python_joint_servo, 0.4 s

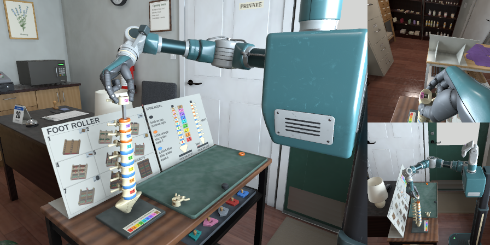R joints 94 15 -84 68 130 -72 -16, 514 140 390, -49 12 -87, 22 98 1, 17, tips 17 24 124, 16 67 125, 7 45 63, -10 43 56, -22 42 51. Torso joints 741. Base. Camera -90 606 522, 61 -75 -27, -78 -63 -1
arm.servo_j([1.638, 0.254, -1.462, 1.195, 2.273, -1.264, -0.288])
arm.gripper.move(0.017)
arm.move_thumb(0.017, 0.024, 0.124)
arm.move_index(0.016, 0.067, 0.125)
arm.move_middle(0.007, 0.045, 0.063)
arm.move_ring(-0.010, 0.043, 0.056)
arm.move_little(-0.022, 0.042, 0.051)
torso.move(0.741)
base.move(0.000, 0.000, 0.000)

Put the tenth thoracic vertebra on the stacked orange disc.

arm.servo_j([1.576, 0.262, -1.475, 1.212, 2.236, -1.224, -0.317])
arm.gripper.move(0.002)
arm.move_thumb(0.017, 0.039, 0.121)
arm.move_index(0.017, 0.054, 0.121)
arm.move_middle(0.007, 0.044, 0.064)
arm.move_little(-0.021, 0.041, 0.052)
